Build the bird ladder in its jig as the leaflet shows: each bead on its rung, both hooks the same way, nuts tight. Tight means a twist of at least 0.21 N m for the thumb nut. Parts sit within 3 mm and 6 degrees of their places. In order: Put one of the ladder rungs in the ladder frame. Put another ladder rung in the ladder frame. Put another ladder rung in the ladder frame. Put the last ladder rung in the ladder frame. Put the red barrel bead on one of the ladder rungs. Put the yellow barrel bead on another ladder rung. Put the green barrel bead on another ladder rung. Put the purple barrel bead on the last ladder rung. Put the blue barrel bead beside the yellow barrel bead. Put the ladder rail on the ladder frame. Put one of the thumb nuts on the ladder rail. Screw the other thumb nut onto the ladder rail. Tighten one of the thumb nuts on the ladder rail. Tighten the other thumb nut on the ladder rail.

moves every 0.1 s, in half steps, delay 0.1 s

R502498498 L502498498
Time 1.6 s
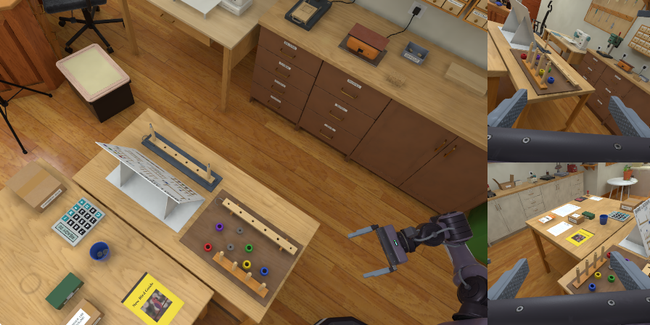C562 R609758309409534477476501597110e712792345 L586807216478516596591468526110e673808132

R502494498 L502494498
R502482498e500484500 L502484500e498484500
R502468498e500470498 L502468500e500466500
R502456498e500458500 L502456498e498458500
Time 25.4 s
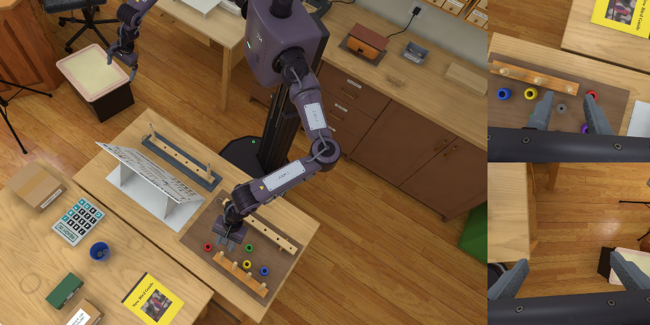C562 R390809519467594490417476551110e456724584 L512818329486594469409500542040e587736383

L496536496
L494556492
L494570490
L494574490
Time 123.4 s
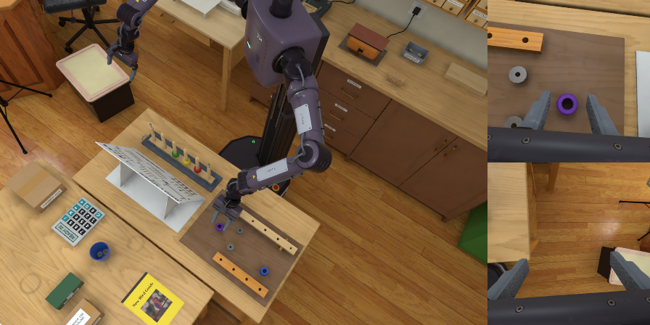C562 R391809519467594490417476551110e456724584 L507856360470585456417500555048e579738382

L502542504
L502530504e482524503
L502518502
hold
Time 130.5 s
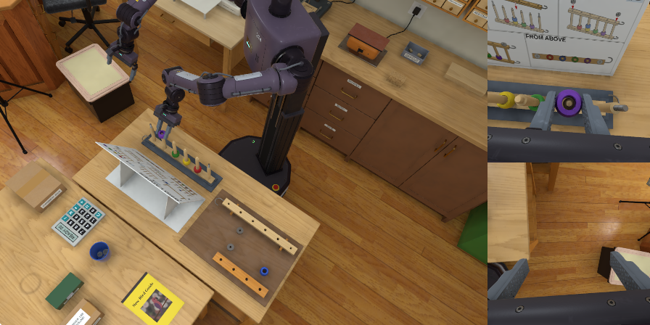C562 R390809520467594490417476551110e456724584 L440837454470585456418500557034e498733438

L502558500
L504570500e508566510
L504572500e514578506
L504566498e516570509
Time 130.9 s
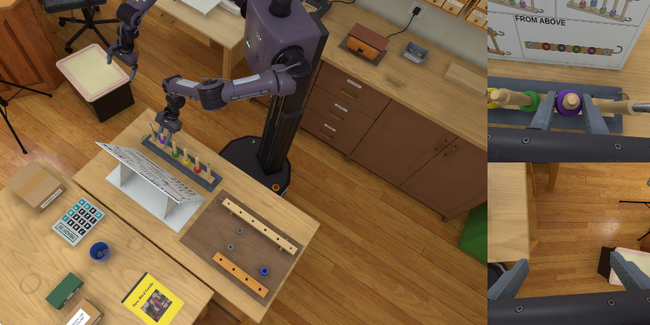C562 R390809520467594490417476551110e456724584 L440852455470585456418501557034e499746441

L504554498e514554510
L504538498e510536510
L504522498500500502511
L502508498
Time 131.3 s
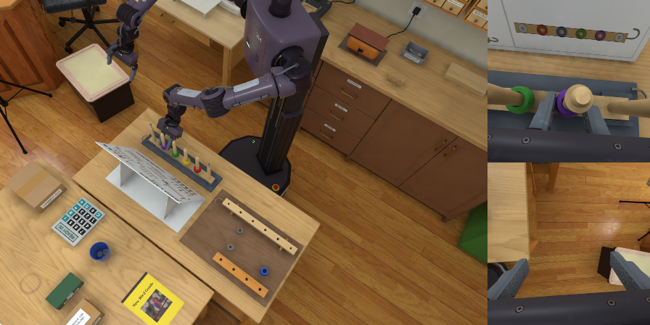C562 R390810520467594490417476551110e456724584 L440861454470585456418500557034e501754442

hold
hold
hold
hold
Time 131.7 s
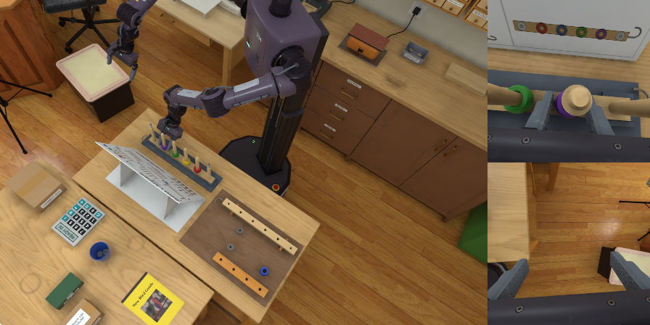C562 R390809520467594490417476551110e456724584 L440862455470585456418500557045e501755442

hold
hold
hold
L510484506
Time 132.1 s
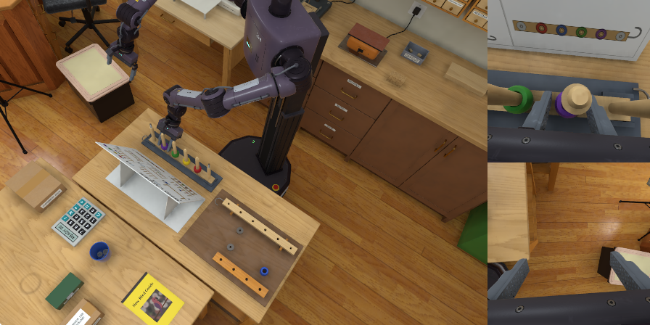C562 R390810520467594490417476551110e456724584 L440862455470585456418500557045e501755442

L516468515500500500503
L521446527
L531428533
L543422530
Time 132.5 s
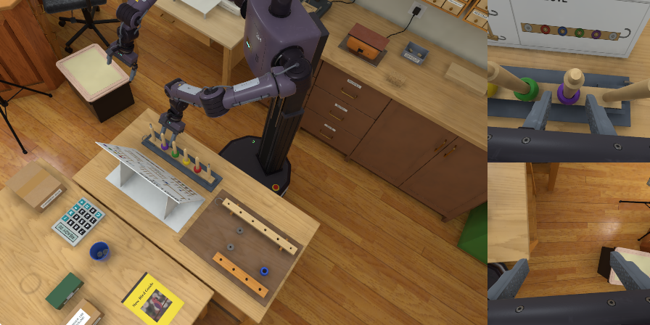C562 R390810520467594490417476551110e456724584 L444851460469585457418500557048e500749440

L553428518502500498500e493450482
L568452488504500496500e497438466
L586480455504500496500e508444448
L596496437504498494500
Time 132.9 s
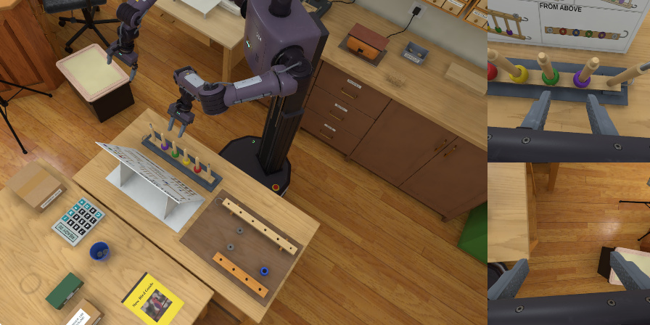C562 R390810520467594490417476551110e456724584 L455840460470586459418499558048e499740434

L596500435506498494500
L594500437506500496500
L592500439506500496500
L592500441506500494500
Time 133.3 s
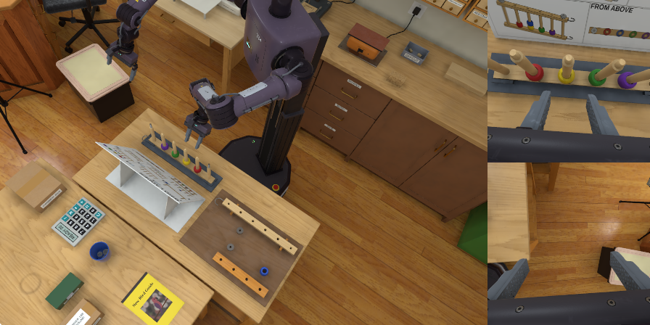C562 R390809519467594490417476551110e456724584 L476840446473588462418499557048e506734417

L592500441504500494500
L590498437504500496500
L590498435506498496500e599496415
L584500431e629516412
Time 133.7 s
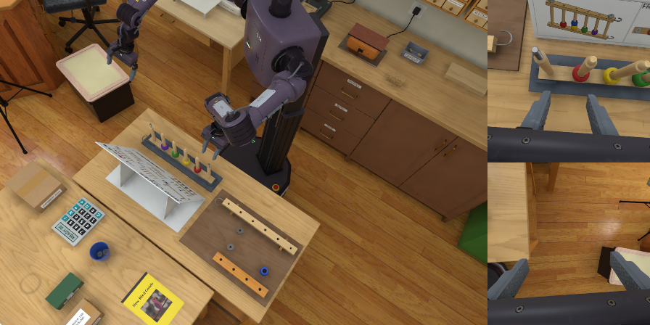C562 R390810520467594490417476551110e456724584 L495840433476591466418500557048e520732401

L577504423502498498500e659526421
L563504414500496500500e674520436
L555504406498494502500e681512462
L549504402496494502500e671504486
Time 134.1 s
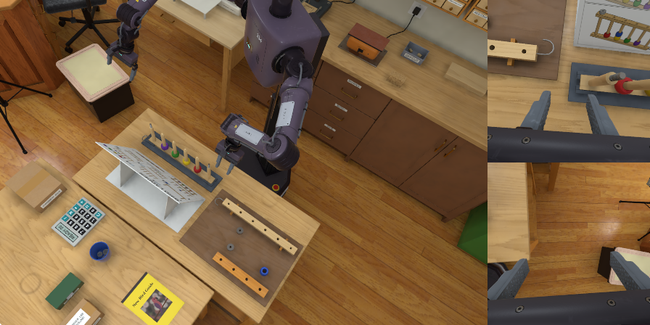C562 R391809519467594490417476551110e456724584 L510841415477591467417500555048e553735383

L548504400496494502500
L543504401496494502500
L541504401496494502500
L545504402496494502500
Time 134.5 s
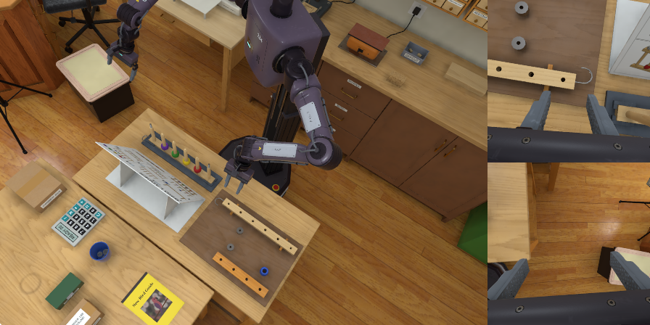C562 R391809519467594490417476551110e456724584 L520842393478590463414500551048e587734383

L545504404496494504500
L545504404496494504500
L545504404496494502500
L545504404496494502500
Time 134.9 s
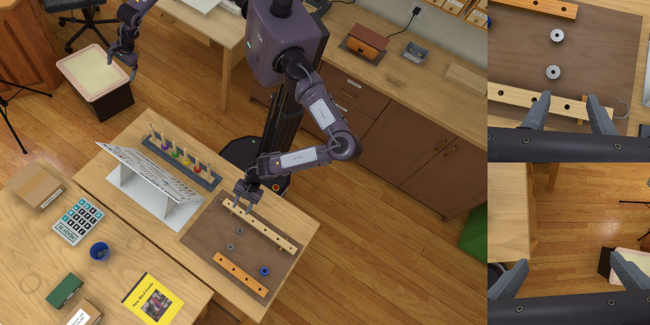C562 R391809519467594490417476551110e456724584 L530843371479589459411500546048e603731389

L543504403496494502500
L545504404496494502500
L543502403496494502500
L545502404496492502500
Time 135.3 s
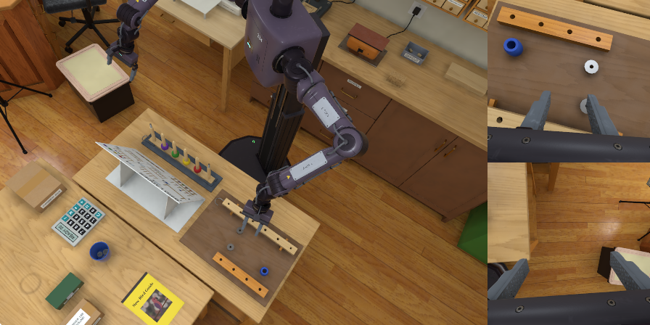C562 R391809519467594490417476551110e456724584 L541845346480587456409500542048e608729391

L545502404496492502500
L545504406496494502500
L543504407496494502500
L537508421496494502500
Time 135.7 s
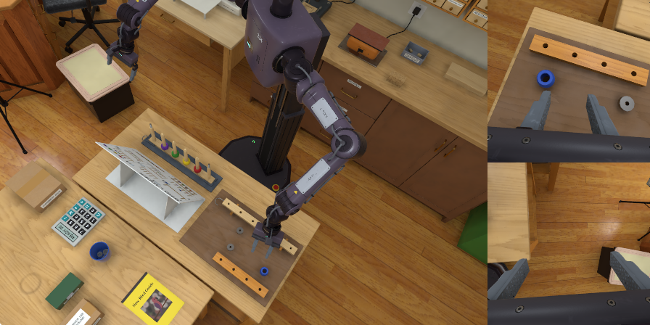C562 R391809519467594490417476551110e456724584 L549846327481586453407500538048e606729390

L530514437496496500500
L519520463
L511522484498498500500
L504512496
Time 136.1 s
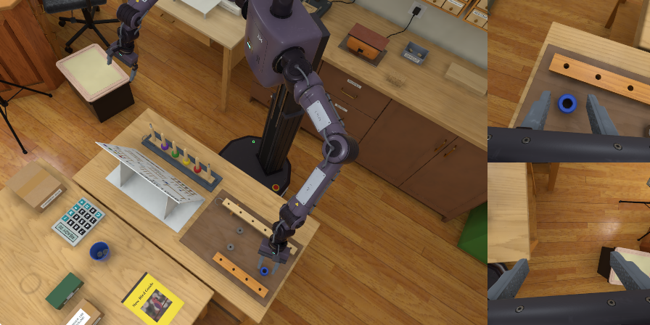C562 R391809519467594490417476551110e456724584 L554850315482585451406500535048e599732387

L502502502
hold
hold
hold
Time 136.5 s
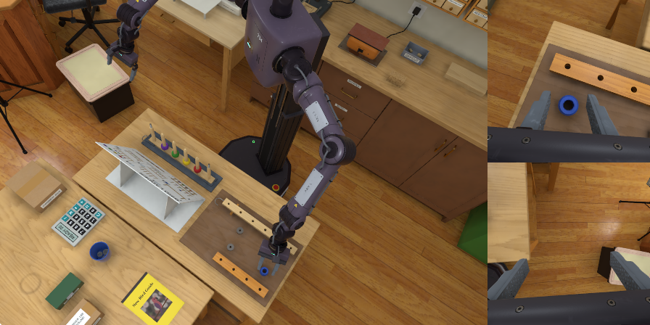C562 R391809519467594490417476551110e456724584 L555852314482585450406500535048e597733386

hold
L500498504
L500498506
hold
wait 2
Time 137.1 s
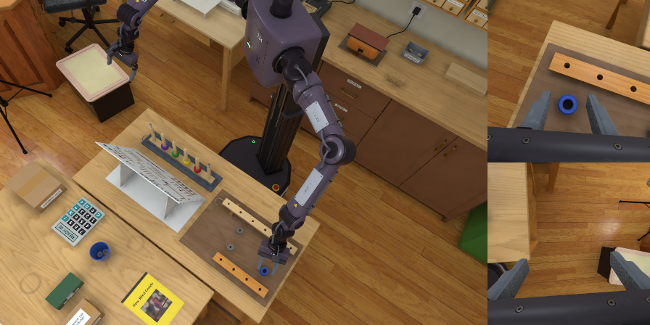C562 R391809519467594490417476551110e456724584 L554852315482585450406500535048e597733386

L500504504
L500514502
L500526502
L500536502
L502542504
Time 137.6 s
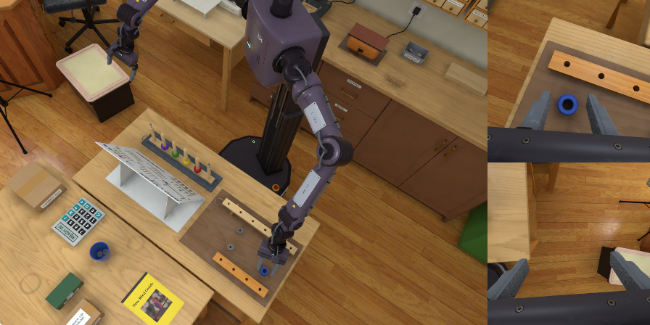C562 R391809519467594490417476551110e456724584 L554856315482585450406500535048e592736385

L502542504
L500530504
L500518504
L502506504
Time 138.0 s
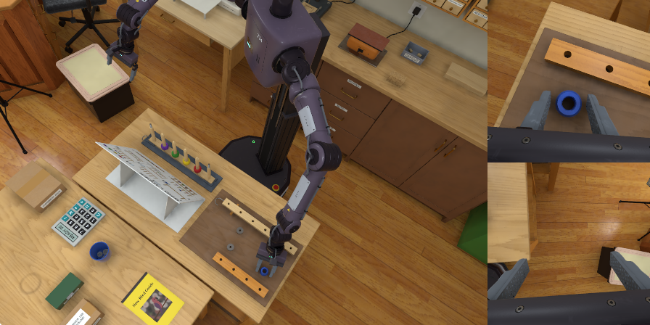C562 R390809519467594490417476551110e456724584 L554864315482585450406500535048e587740384

hold
hold
L500498502500500500460
L500498502500500500460
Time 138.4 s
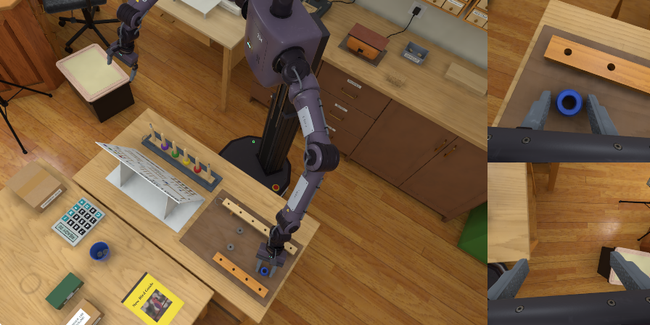C562 R391809519467594490417476551110e456724584 L554865315482585450406500535048e586741384

L500498502500500500460
L500496502500500500460
L502496502500500500465
L502498504
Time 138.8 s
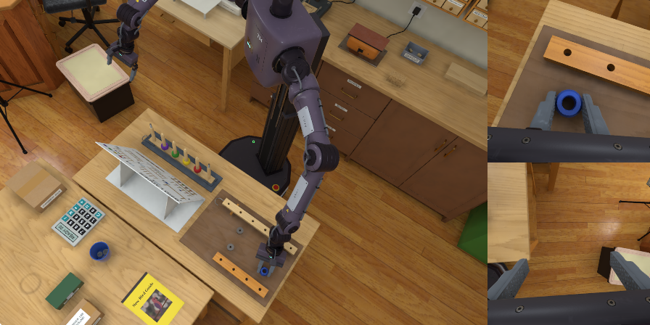C562 R391809519467594490417476551110e456724584 L554865315482585451406500535034e586741384

hold
hold
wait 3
L500482502
L500462504
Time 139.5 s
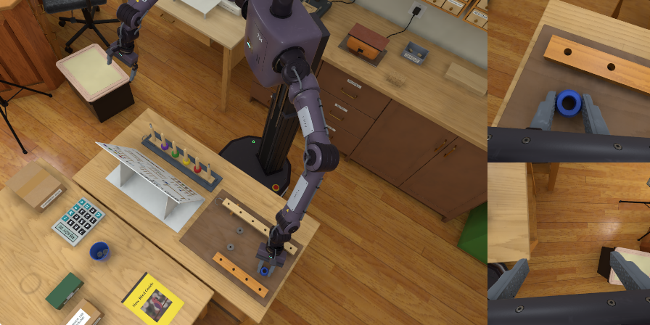C562 R391809519467594490417476551110e456724584 L554865315482585451406500535034e587740384

L495442516
L485432535502502500500
L470442561502506500500
L459458583504506498500
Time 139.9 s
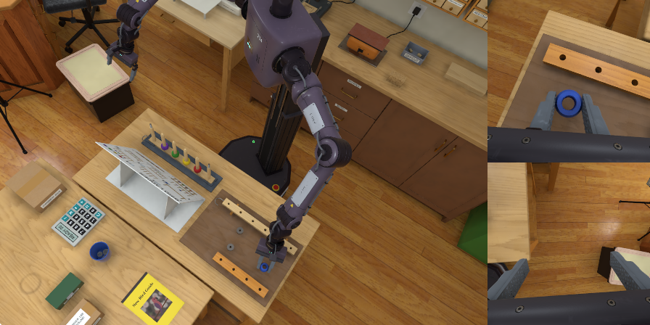C562 R391809519467594490417476551110e456724584 L552855318482585451406500535034e596733386

L453468592504506498500
L451470590504506498500
L451470590506506498500
L453470590506506498500
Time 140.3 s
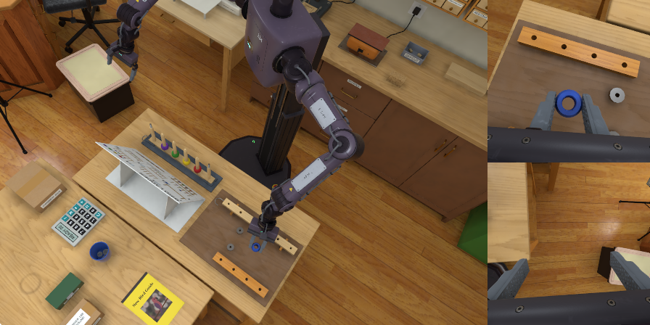C562 R391809519467594490417476551110e456724584 L542847337481587454408500540034e604729389

L455470592504506498500
L455470592504508498500
L455470592504508498500
L453470592504506498500
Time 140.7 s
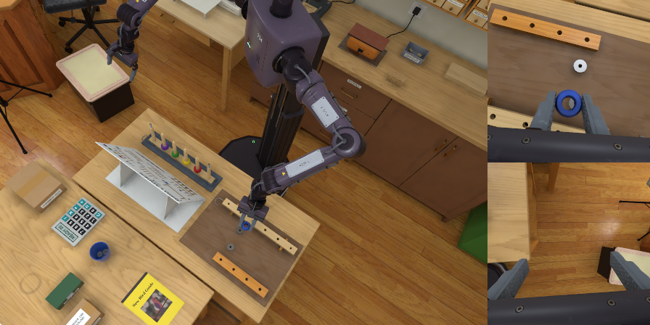C562 R391809519467594490417476551110e456724584 L531839359479589459411500545034e605728389

L453470590504506498500
L453470590504506498500
L455470590504506496500
L455468592506506496500
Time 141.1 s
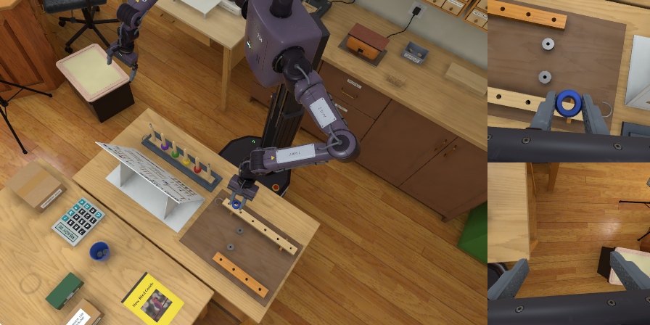C562 R390809519467594490417476551110e456724584 L521834377479590462413500549034e600730387

L453468592504506498500
L453470590504506498500
L451472588504506498500e388518484
L447476588502506498500e370512492
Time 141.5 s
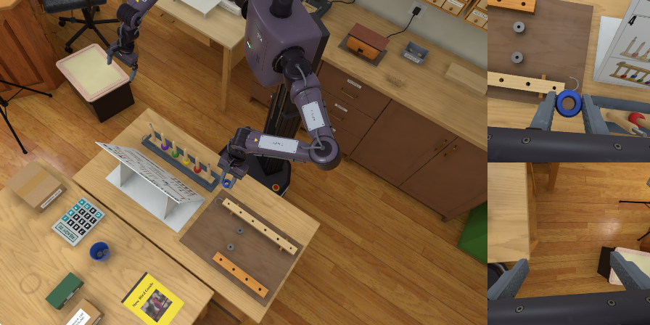C562 R391809519467594490417476551110e456724584 L511827397478592466415499553034e585734383

L437478580498504500500e358508503
L431488578496502502500e343492519
L424494569494502504500e341474535
L418494565492502506500e348464553
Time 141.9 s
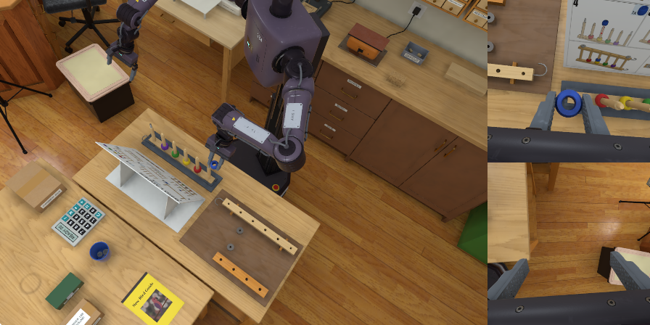C562 R390809519467594490417476551110e456724584 L497823415477591467417500556034e555735383

L422496559490500506500e360460567
L428498556492500506500e375452578
L436498548492502506500e403458577
L445496542494502506500e428464570
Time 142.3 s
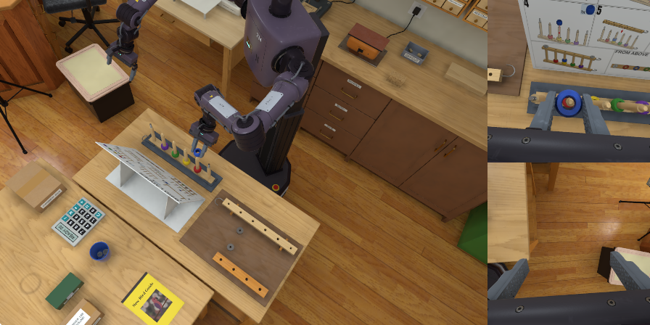C562 R390810520467594490417476551110e456724584 L479823428474588460417500556034e524726397

L457502533496502504500e446474560
L469508525e458484553
L479518515498500502500e473500535
L488526510e479516525
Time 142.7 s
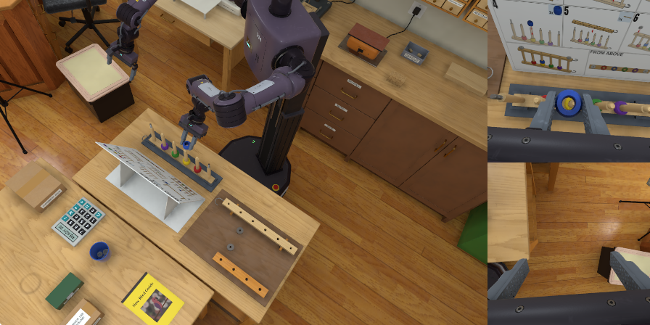C562 R390810520467594490417476551110e456724584 L468823435471586457418501557034e511720411

L496528504500500502500
L502524500
L504514500
hold
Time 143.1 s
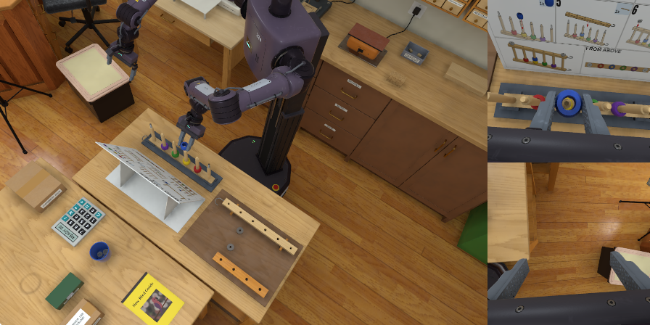C562 R390810520467594490417476551110e456724584 L466830437470585456418500557034e508723414

hold
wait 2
L504498496
hold
L504500496
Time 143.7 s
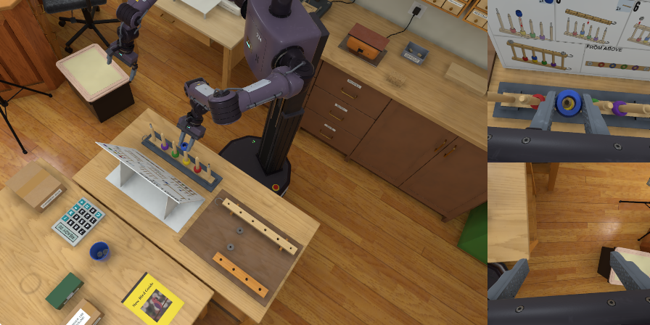C562 R390810520467594490417476551110e456724584 L466830436470585457418500557034e509723414

hold
hold
hold
L504504500
L502510498
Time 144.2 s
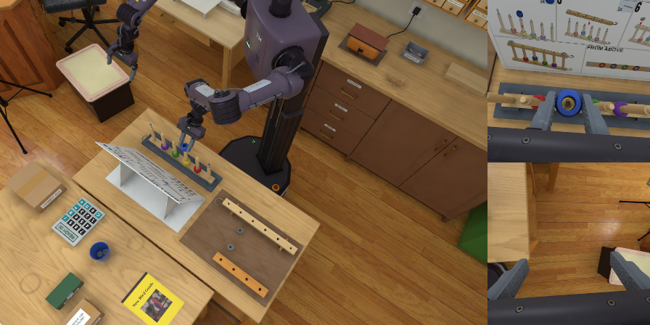C562 R390809520467594490417476551110e456724584 L467830436470585457418500557034e509723414

L502512498
L502512500
L504514500
L504516498
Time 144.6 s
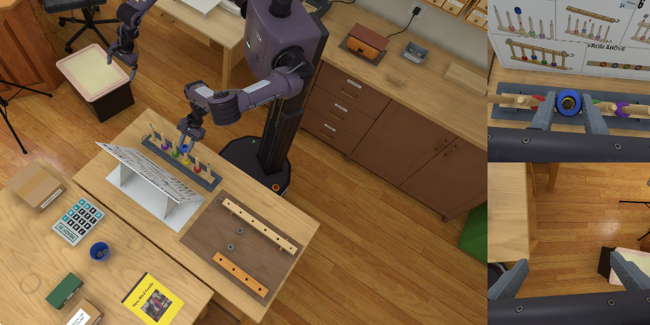C562 R390810520467594490417476551110e456724584 L466833436470585457418500557034e508726414

L504520498
L504526500
L502546500
L502564498e502560504
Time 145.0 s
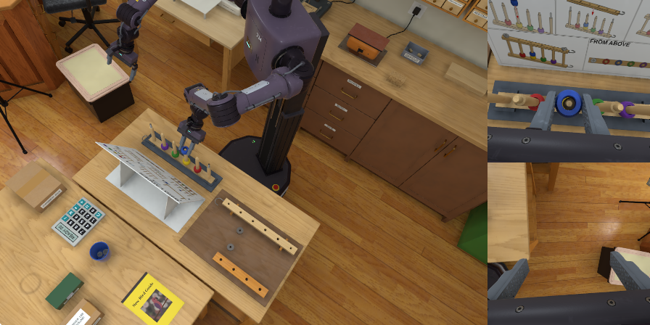C562 R390809520467594490417476551110e456724584 L467837436470585456418500557034e508728415

L504568500e508568496
L504560498e514566494
L504542498
L504526498500500502511
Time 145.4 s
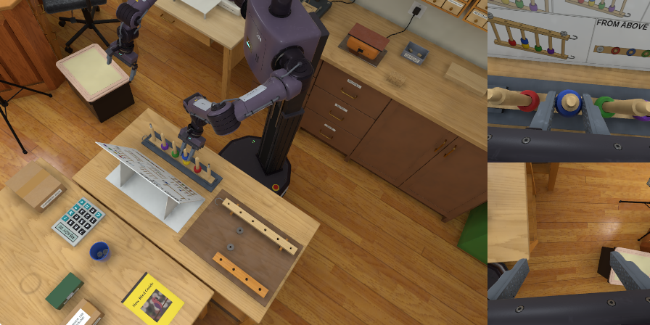C562 R390810520467594490417476551110e456724584 L467853436471585456418501557034e509744415

L502510502
hold
hold
hold
